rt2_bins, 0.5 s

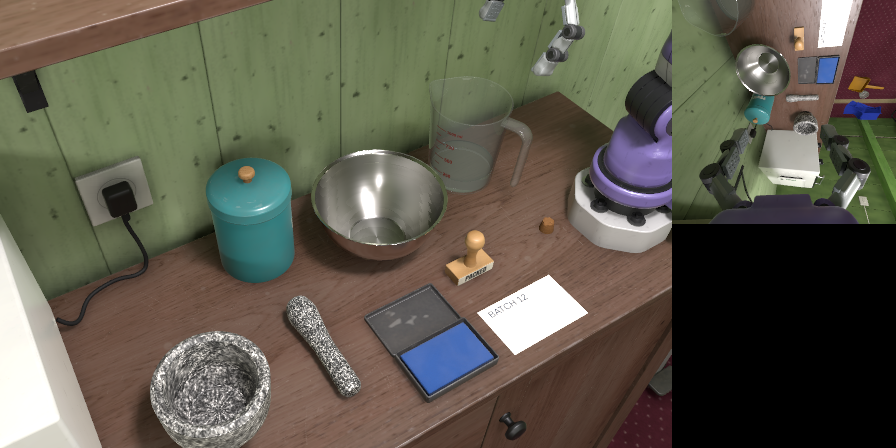R 259 -37 358, 34 -15 -93, 6 99 -14, 82. Camera 719 393 737, -34 -59 -73, -86 51 -1

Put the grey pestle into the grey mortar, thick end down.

0 143 134 122 142 128 114 0
